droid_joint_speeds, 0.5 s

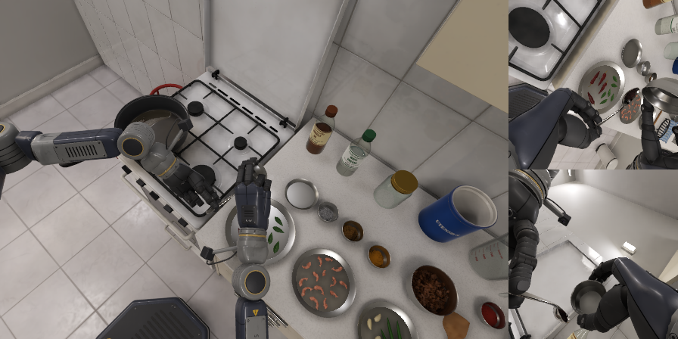R joints 44 41 -79 99 -36 -5 56, 591 -1 231, 83 40 -38, 16 48 86, 56, tips 15 8 125, 24 79 125, 6 78 125, -10 42 56, -22 41 51. L joints 51 71 -86 96 101 -56 107, 491 33 165, -9 -98 -15, -40 -11 91, 0, tips 15 -39 124, 23 -53 125, 7 -51 125, -10 -43 56, -22 -42 51. Torso joints 650. Camera 322 -173 815, 42 27 -87, 65 -76 8

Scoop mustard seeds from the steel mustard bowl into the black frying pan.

[0.05, 0.82, -0.36, 0.04, 0.77, -0.40, 0.59, 0.57, 0.000, 0.000, 0.000, 0.000, 0.000, 0.000, 0.000, 0.000, 0.000, 0.000, 0.000, 0.000, 0.000, 0.000, 0.000, 0.04, 0.00, 0.00, 0.01, 0.01, -0.01, -0.02, 1.00, 0.000, 0.000, 0.000, 0.000, 0.000, 0.000, 0.000, 0.000, 0.000, 0.000, 0.000, 0.000, 0.000, 0.000, 0.000, 0.000]
